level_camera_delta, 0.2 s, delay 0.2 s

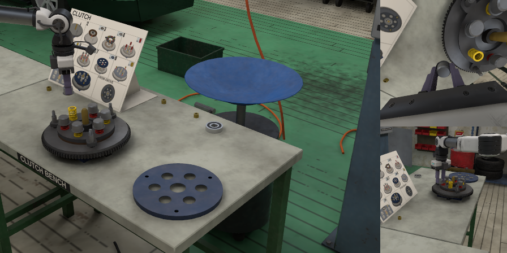R -386 686 1506, 0 100 0, 27 0 -96, 30. Base. Camera 820, 1 48 88, 100 -1 0

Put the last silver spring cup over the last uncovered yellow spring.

R527482419499500500491 B500500500
